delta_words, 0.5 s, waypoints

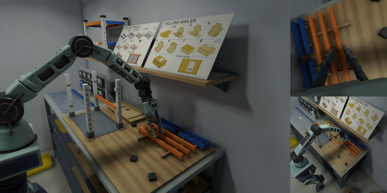R 71 473 839, 31 93 -19, -78 13 -61, 36. Base. Camera 568, 0 30 95, 100 -1 0

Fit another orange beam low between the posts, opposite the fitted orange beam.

R right 3 down 36 away 2 tipnear 4 tipleft 6 B500500500
